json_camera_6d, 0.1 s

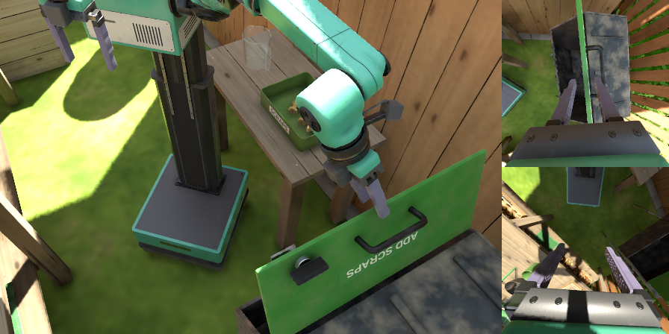R -309 -207 773, 0 60 80, 96 22 -16, 80. L 203 59 669, 45 62 65, 45 47 -76, 36. Camera 1756, 0 -60 -80
{"right": {"position": [-0.309, -0.207, 0.773], "rotation": [0.274, -0.772, 0.574, 0.962, 0.220, -0.163], "gripper": 0.080}, "left": {"position": [0.203, 0.059, 0.669], "rotation": [0.771, -0.633, 0.068, 0.451, 0.467, -0.760], "gripper": 0.036}}

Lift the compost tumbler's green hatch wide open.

{"right": {"position": [-0.309, -0.208, 0.773], "rotation": [0.274, -0.771, 0.575, 0.962, 0.220, -0.163], "gripper": 0.080}, "left": {"position": [0.193, 0.023, 0.650], "rotation": [0.756, -0.649, 0.092, 0.433, 0.389, -0.813], "gripper": 0.036}}
